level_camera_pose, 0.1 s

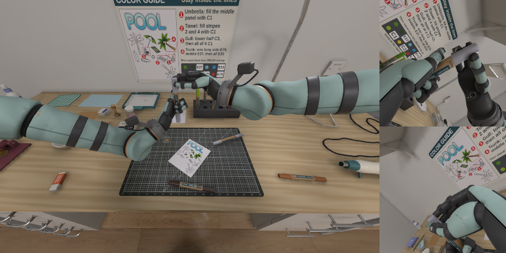R -32 147 321, -99 1 -15, -15 -1 99, 7, tips 13 29 104, 20 49 106, 5 49 105. L 7 202 311, 92 -39 -3, -3 1 -100, 0, tips 54 -81 66, 19 -38 48, 4 -37 45. Base. Head 0 23. Camera 431, 0 69 72, 100 0 0
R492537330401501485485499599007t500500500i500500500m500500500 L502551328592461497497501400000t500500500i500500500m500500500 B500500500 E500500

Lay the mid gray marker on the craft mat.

R492536330401501485485499599000t502515494i498492497m499493497 Lt500500501i500497498m500497499
